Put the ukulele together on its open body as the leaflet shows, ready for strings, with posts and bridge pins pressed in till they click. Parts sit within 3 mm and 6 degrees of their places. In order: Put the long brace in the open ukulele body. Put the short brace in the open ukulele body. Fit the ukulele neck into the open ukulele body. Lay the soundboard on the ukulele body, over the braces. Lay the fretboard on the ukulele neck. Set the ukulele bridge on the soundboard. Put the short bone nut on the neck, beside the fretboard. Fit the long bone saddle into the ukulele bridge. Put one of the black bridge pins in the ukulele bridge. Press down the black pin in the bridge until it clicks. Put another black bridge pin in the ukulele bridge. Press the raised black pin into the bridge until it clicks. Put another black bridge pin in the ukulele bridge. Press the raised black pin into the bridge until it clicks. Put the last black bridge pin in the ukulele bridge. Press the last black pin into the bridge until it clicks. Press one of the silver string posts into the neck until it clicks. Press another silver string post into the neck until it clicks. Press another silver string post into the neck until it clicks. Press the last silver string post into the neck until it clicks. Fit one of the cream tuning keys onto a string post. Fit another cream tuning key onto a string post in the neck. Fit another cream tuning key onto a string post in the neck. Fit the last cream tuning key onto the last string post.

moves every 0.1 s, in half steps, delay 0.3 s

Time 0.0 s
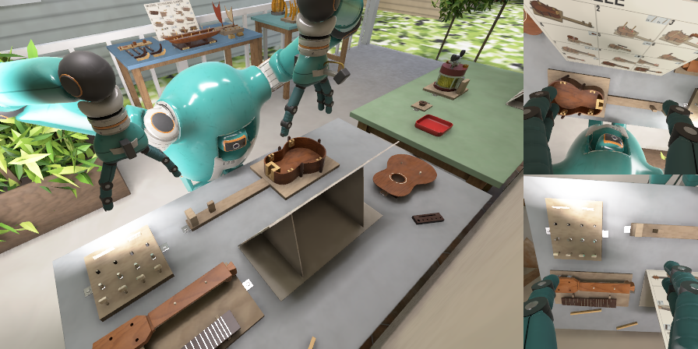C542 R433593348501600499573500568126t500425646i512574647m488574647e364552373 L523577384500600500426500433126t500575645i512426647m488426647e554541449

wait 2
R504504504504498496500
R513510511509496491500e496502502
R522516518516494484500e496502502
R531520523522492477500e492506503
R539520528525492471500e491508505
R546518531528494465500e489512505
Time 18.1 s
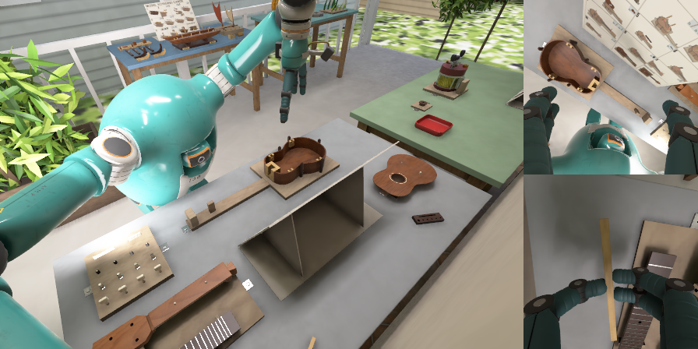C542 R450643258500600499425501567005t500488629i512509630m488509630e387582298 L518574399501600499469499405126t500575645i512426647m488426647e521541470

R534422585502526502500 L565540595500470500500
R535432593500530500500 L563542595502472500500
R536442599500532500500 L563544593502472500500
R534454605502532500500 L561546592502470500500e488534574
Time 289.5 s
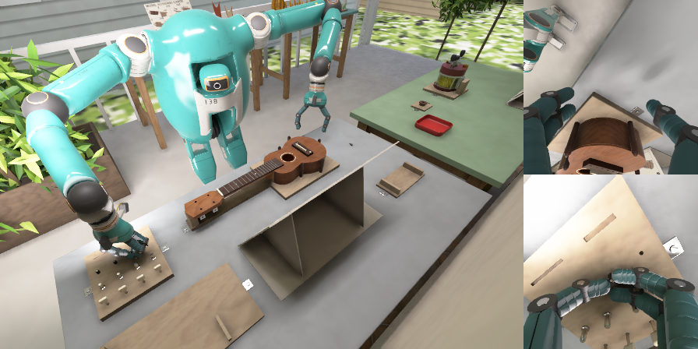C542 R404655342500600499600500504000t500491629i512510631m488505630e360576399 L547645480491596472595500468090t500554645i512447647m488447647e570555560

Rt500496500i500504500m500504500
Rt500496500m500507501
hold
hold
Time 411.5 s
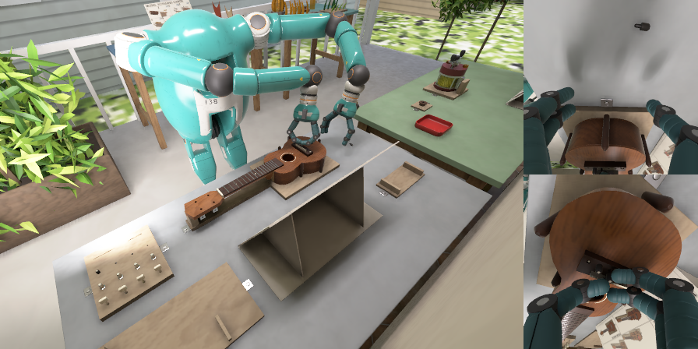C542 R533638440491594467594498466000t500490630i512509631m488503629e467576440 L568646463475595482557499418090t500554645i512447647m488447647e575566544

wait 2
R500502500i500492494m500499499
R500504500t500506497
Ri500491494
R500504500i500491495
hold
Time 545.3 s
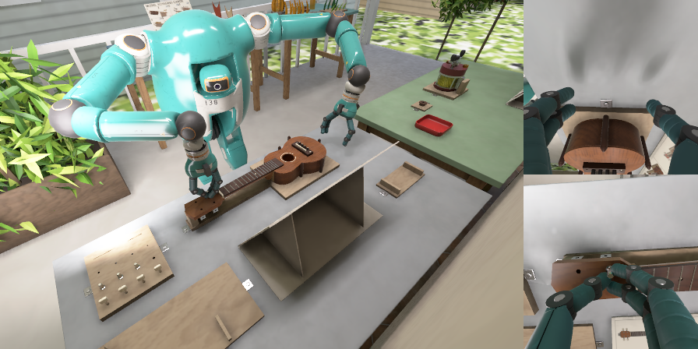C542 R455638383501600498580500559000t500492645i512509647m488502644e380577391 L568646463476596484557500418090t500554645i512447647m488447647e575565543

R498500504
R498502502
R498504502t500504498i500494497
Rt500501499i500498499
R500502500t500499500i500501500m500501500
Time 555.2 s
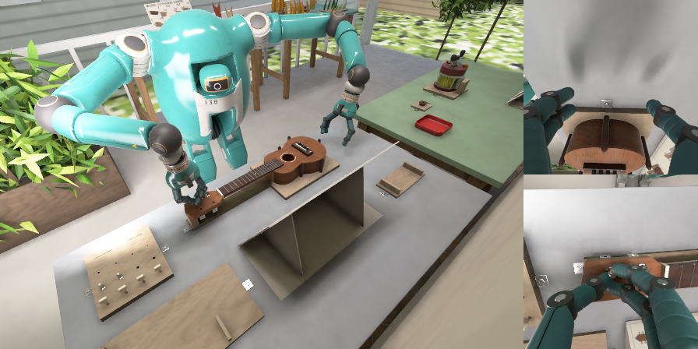C542 R446638377506599509580490560000t500494644i512509646m488501644e371576393 L568646463476596484557500418090t500554645i512447647m488447647e575565543

hold
hold
R500508500t500512495m500494497
R500502500t500511496i500482492m500495497
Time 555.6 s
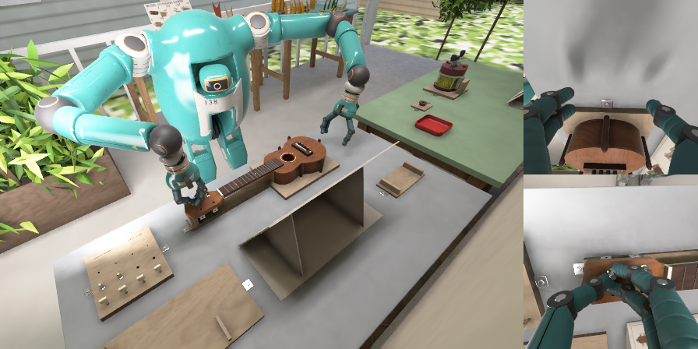C542 R445639377505599509580490560000t500495644i512509646m488501644e371576393 L568646463476596484557500418090t500554645i512447647m488447647e575565543

R500496500
R500492500
Rt500511495i500484492
Rm500496498
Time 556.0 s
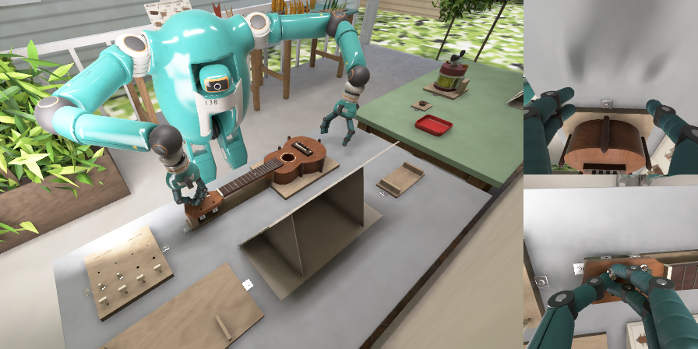C542 R445639377505599509580490560000t500495644i512508646m488501644e371576393 L568646463476596484557500418090t500554645i512447647m488447647e575565543

hold
hold
hold
R500504500
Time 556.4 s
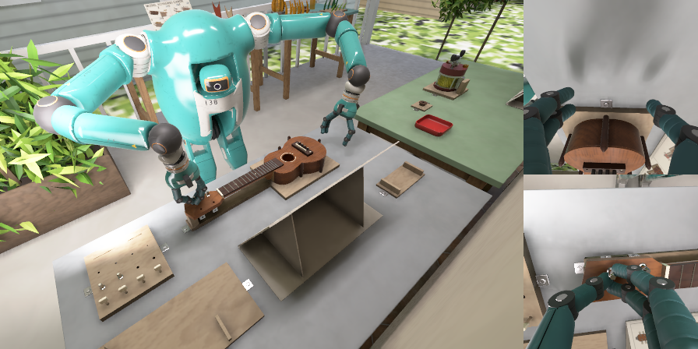C542 R445638377505599509580490560000t500494645i512509647m488501644e371576393 L568646463476596484557500418090t500554645i512447647m488447647e575565543

R500508500t500508497i500488495m500497499
Rt500503499i500496499m500499500
Rt500499500i500501500m500501500
Rt500498500i500502500m500502500
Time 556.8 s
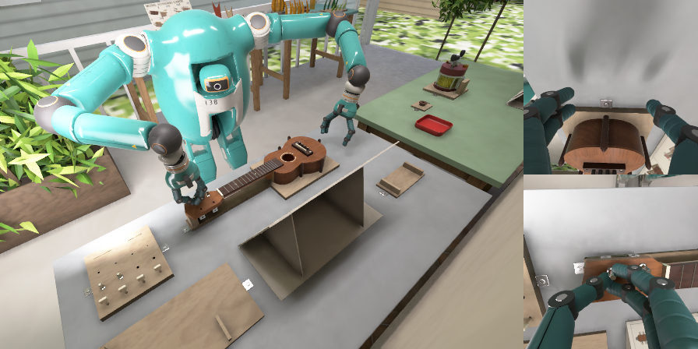C542 R445638377505599509580490560000t500494645i512510647m488501644e371576393 L568646463476596484557500418090t500554645i512447647m488447647e575565543

Rt500496500i500502499m500503500
Rt500495500i500503499m500504500
Rt500491500i500505499m500508501
R500502500t500490501i500503500m500508502
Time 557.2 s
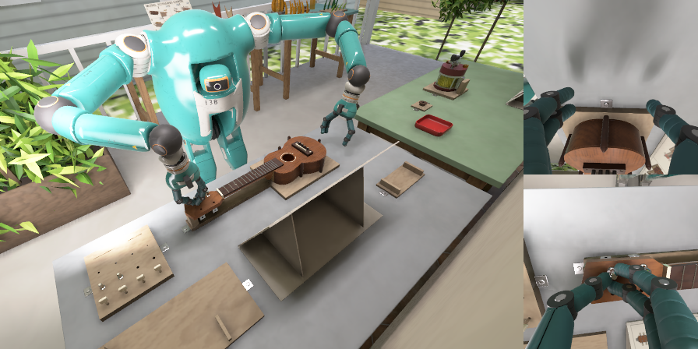C542 R445639377505599509580490560000t500493645i512513648m488503644e371576393 L568646463476596484557500418090t500554645i512447647m488447647e575565543

Rt500491501i500500499m500507502
Rt500493501i500498500
Rt500494502
Rm500502500
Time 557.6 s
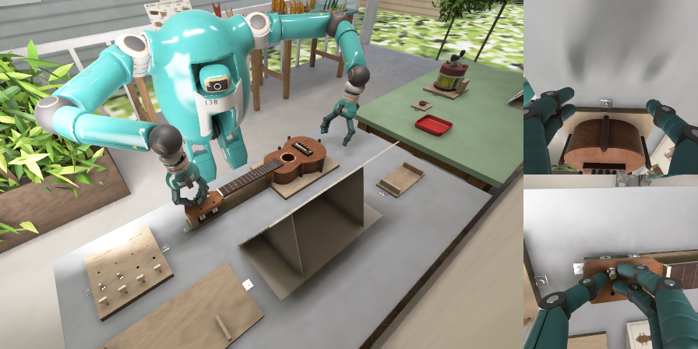C542 R446639377505599509580490560010t500486644i512516647m488511646e371576393 L568646463476596484557500418090t500554645i512447647m488447647e575565543

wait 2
R500500502492500503500
R500496502487502506500
R500494502487502506500
R500494502488500503500t500502500
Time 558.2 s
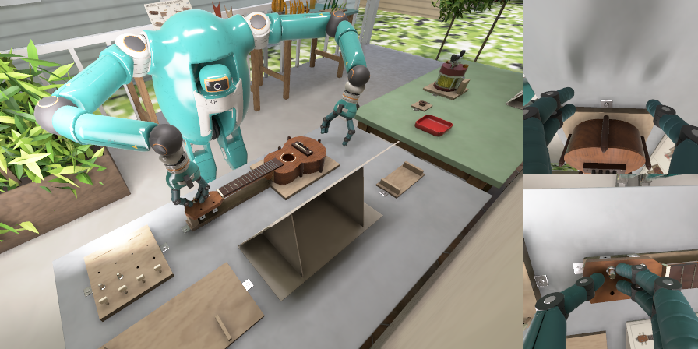C542 R446639377505599509580490560014t500483645i512515647m488514646e371576393 L568646463476596484557500418090t500554645i512447647m488447647e575565543

R500496502t500504499
R500498500498500500500
hold
hold
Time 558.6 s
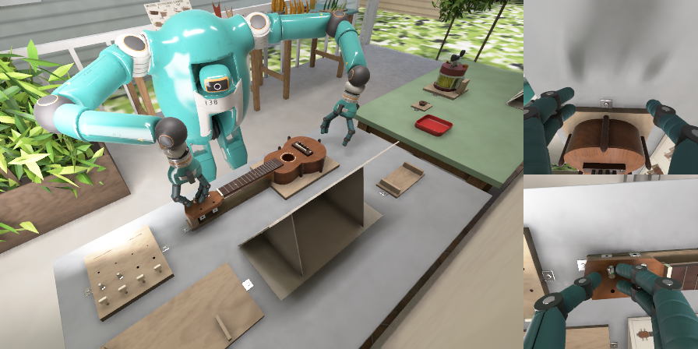C542 R446638377502600499580499560017t500480646i512515647m488515646e371575393 L568646463476596484557500418090t500554645i512447647m488447647e575565543

Rt500505500i500495500m500496500
hold
Rt500505500i500495500m500496500
Rt500505500i500494500m500495500
Rt500505500i500499500
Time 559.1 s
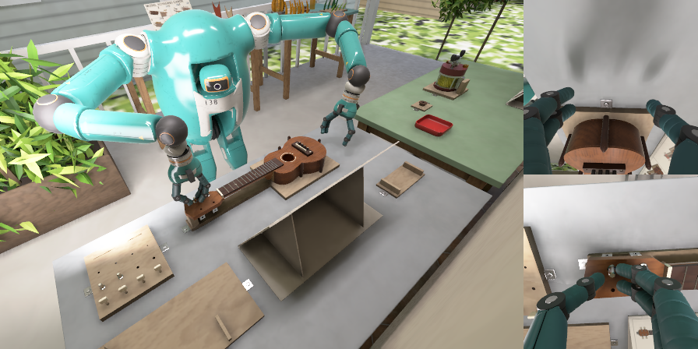C542 R446637377502600498580500560012t500485645i512514647m488514646e371575393 L568646463476596484557500418090t500554645i512447647m488447647e575565543

Rt500505500m500495500
R500502500t500501500i500497499m500499500
Rt500507496i500490496m500496498
Rt500513492i500484493m500491495
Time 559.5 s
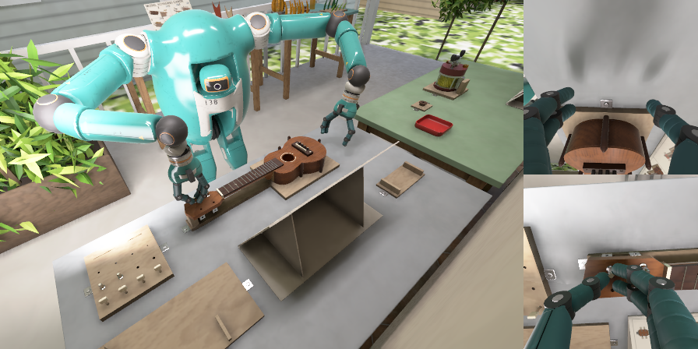C542 R446637377502600498580500560002t500490646i512510648m488509647e371575393 L568646463476596484557500418090t500554645i512447647m488447647e575565543

Rt500518490i500482492m500488494
Rt500516491
Rt500515492i500481492
hold
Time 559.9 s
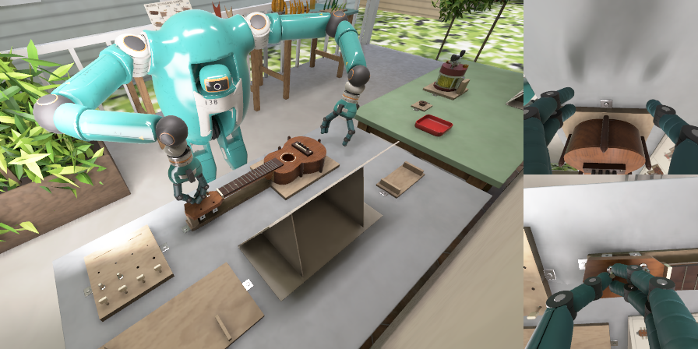C542 R446638377502600498580500560000t500493645i512510647m488504645e371575393 L568646463476596484557500418090t500554645i512447647m488447647e575565543

hold
R500502500t500520488i500477488m500490494
R500506498t500521488m500489494
R498508498t500521487i500476488m500489494
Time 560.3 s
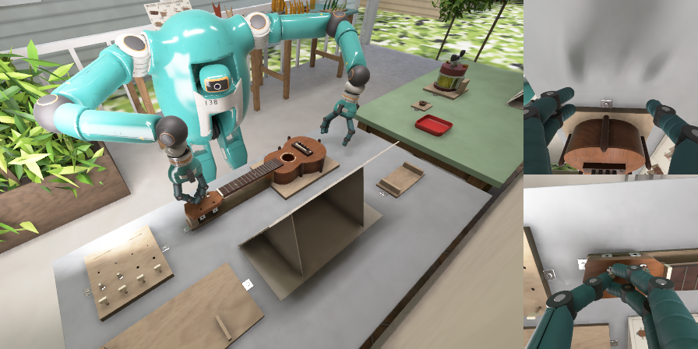C542 R446638377502600498580500560000t500494644i512509647m488501643e371575393 L568646463476596484557500418090t500554645i512447647m488447647e575565543

R498510498
R500514498
R500516500
R498518500
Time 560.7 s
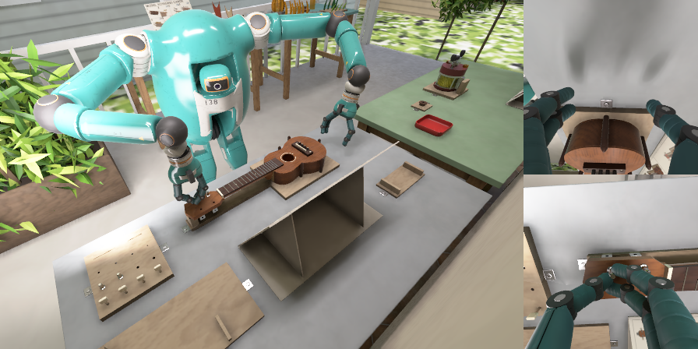C542 R446638377502600498580499560000t500494644i512509647m488500643e371575393 L568646463476596484557500418090t500554645i512447647m488447647e575565543

R498520498
hold
Rt500521488i500477489
hold
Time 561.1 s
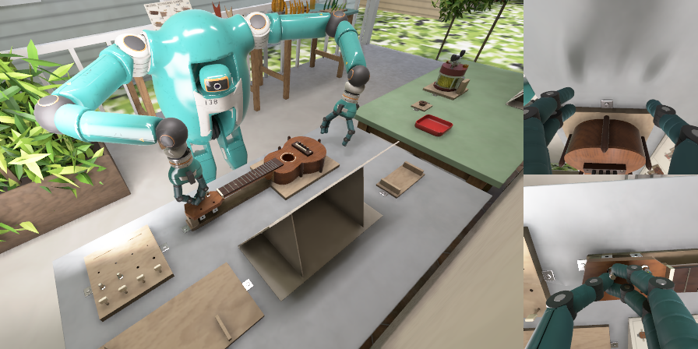C542 R446639377502600498580499560000t500495643i512509647m488500643e371575393 L568646463476596484557500418090t500554645i512447647m488447647e575565543

R500516500498500502500
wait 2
R500510500t500520488i500479489m500491495
R500504500t500518490i500481491m500493496
R500498500t500516492i500482492m500494497
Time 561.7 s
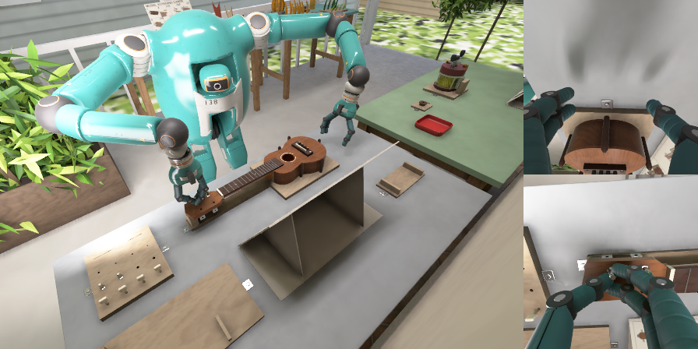C542 R446639377502600498580500560000t500495643i512509647m488500643e372576393 L568646463476596484557500418090t500554645i512447647m488447647e575565543

R500494500t500515493i500483493m500495498
Rt500514493m500496498
Ri500483493
Rt500513493i500484493
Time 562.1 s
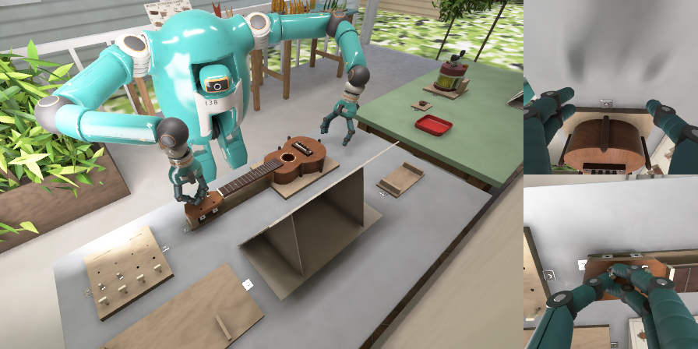C542 R446638377501600498580500560000t500494644i512510647m488500643e372575392 L568646463476596484557500418090t500554645i512447647m488447647e575565543

Rm500496498
R500500500
Rt500512493
Rt500512494
R500502500
R498506502t500509495i500488495m500497498
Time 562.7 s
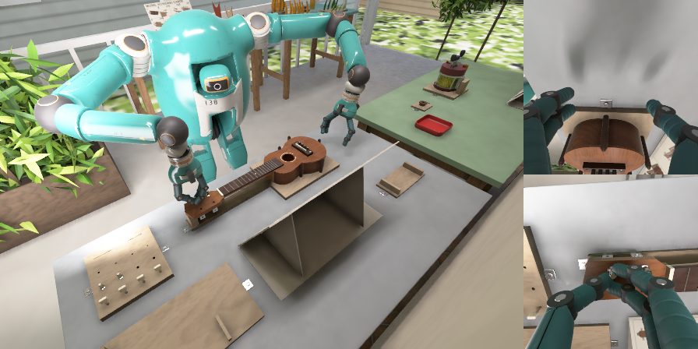C542 R446638377501600498580500560000t500494644i512510648m488501643e372575392 L568646463476596484557500418090t500554645i512447647m488447647e575565543

Rt500503499i500496499m500499500
Rt500499500i500501500m500501500
R500502500t500498500i500502500m500502500
Rt500497500i500503500m500504500
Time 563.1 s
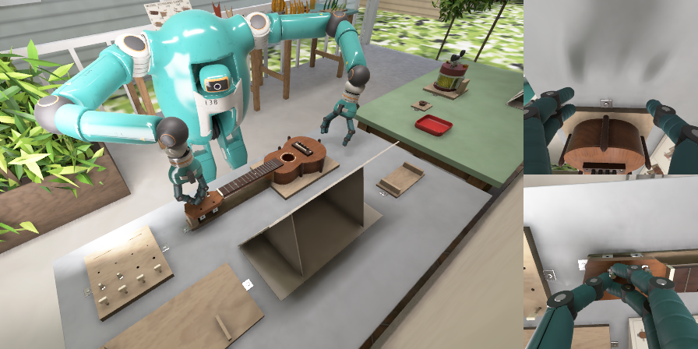C542 R445638377501600498580500560000t500494644i512510648m488501643e372575393 L568646463476596484557500418090t500554645i512447647m488447647e575565543

Rt500496499i500504499m500505500
Rt500494500i500504499m500508502
Ri500502499m500508502
Rt500496501m500507502
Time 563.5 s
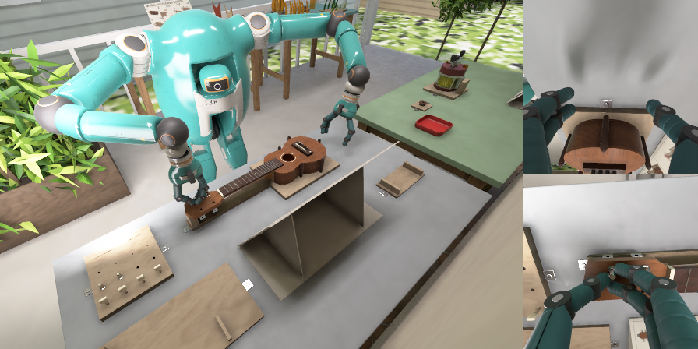C542 R445639377501600498580500560000t500491645i512513648m488504644e372575393 L568646463476596484557500418090t500554645i512447647m488447647e575565543

Ri500499500
Rm500503501
hold
hold
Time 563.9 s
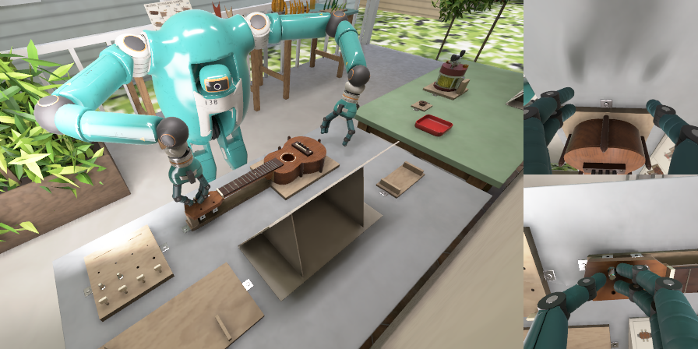C542 R445639377501600498580500560011t500485645i512515647m488512646e372575393 L568646463476596484557500418090t500554645i512447647m488447647e575565543

R500484500
R498468496e496476498
R486456482
R470452463
R449466437502500500500
